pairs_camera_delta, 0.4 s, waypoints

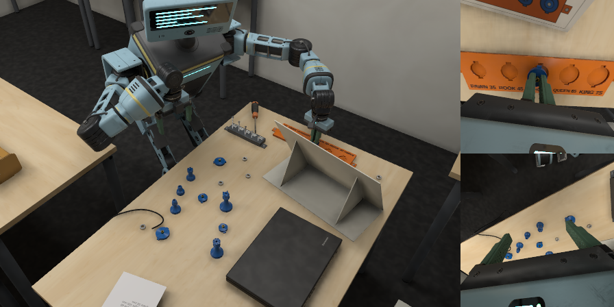R -201 -108 1476, 0 73 69, 77 -44 47, 110. L 353 -57 1678, -1 73 69, -70 -50 52, 9. Base. Camera 1898, 0 -73 -69

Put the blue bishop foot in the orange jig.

R: position x=+0 y=+0 z=+0 | L: position x=-2 y=+0 z=+3 rotation rx=+0.0 ry=-2.2 rz=-2.1 grip=-9 | base forward=+0 left=+0 turn_left=+0.0
